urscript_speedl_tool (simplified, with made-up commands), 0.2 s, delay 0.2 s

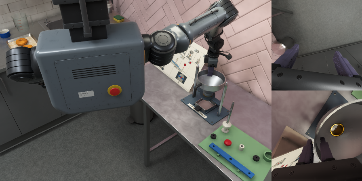R 414 948 1229, 0 100 0, -17 0 -99, 22. L -467 927 1326, 0 100 0, -99 0 -17, 94. Base. Camera 1159, -2 66 75, 100 3 0

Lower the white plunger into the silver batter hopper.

right: speedl(in_tool([0.026, 0.101, -0.156, 0.01, 0.36, 0.31]), a=5)
right: rq_move(163)
left: speedl(in_tool([0.000, 0.000, 0.000, 0.00, 0.00, 0.00]), a=5)
left: rq_move(0)
set_base([0.000, 0.000, 0.00])
